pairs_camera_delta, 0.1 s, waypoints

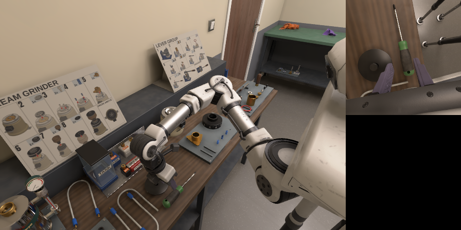R -16 250 696, 31 70 64, 75 24 -62, 42. Base. Camera 697, -2 -79 -61

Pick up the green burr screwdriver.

position x=+1 y=+41 z=-1 rotation rx=+0.2 ry=+0.2 rz=-1.1 | base forward=+0 left=+0 turn_left=+0.0
